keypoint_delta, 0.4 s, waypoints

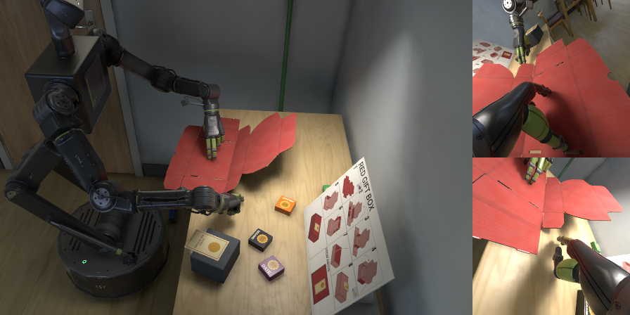R -14 1097 911, 13 99 -5, 50 -3 86, 38, tips 26 84 88, 25 135 106, 4 139 114, -10 38 59, -22 37 55. L -85 1093 1270, 1 100 -2, -15 2 99, 96, tips 15 13 123, 23 -106 124, 6 -108 125, -10 -40 66, -22 -39 60. Base. Camera 1888, 1 67 74, 100 -2 0

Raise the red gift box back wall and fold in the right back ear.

R501497539493501499499500506t500500500i500500499m501501499r500500501l500500500 L503512500495494505497505517t500499500m495512503r500500500l500500501 B500500500
